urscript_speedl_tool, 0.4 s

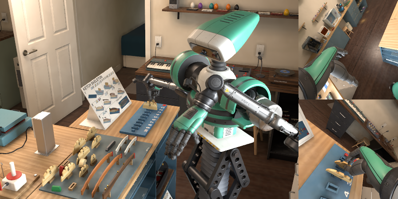R 9 996 2161, 1 100 -1, 32 0 95, 2, tips 15 37 124, 24 54 125, 6 53 126, -10 43 56, -22 42 51. L 103 588 927, 1 100 0, 82 -1 57, 96, tips 15 12 123, 21 -106 124, 4 -106 125, -12 -107 122, -28 -104 102. Base. Camera 1074, 0 42 91, 100 1 0

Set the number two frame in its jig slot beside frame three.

speedl(in_tool([0.000, 0.000, 0.013, 0.00, 0.00, 0.00]), a=5) # right
rq_move(255) # right
set_thumb([0.000, 0.000, 0.000]) # right
set_index([0.000, 0.000, 0.000]) # right
set_middle([0.000, 0.000, 0.000]) # right
set_ring([0.000, 0.000, 0.000]) # right
set_little([0.000, 0.000, 0.000]) # right
speedl(in_tool([0.000, 0.000, 0.000, 0.00, 0.00, 0.00]), a=5) # left
rq_move(0) # left
set_thumb([0.000, 0.000, 0.000]) # left
set_index([0.000, 0.000, 0.000]) # left
set_middle([0.000, 0.000, 0.000]) # left
set_ring([0.000, 0.000, 0.000]) # left
set_little([0.000, 0.000, 0.000]) # left
set_base([0.000, 0.000, 0.000])
